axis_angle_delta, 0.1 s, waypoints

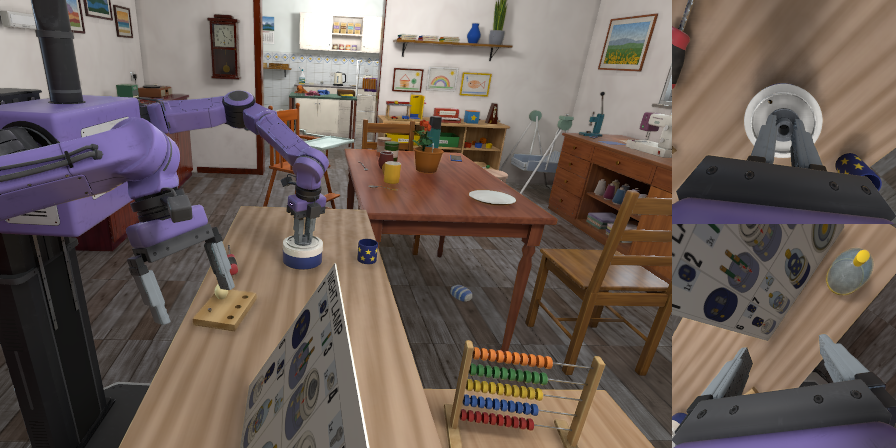R 447 -413 1002, 31 -15 -94, -63 -77 -9, 94. L 551 154 858, -8 11 -99, 80 60 0, 23. Base. Camera 643 -925 1328, 0 93 -37, 100 2 5

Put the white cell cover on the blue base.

right position: -0.1 -0.1 0.0; rotation: 0.73 -0.26 0.63 0.6
left position: 0.0 0.0 0.0; rotation: -0.14 0.32 0.94 0.3; gripper: 3.5
base: 0.0 0.0 0.0
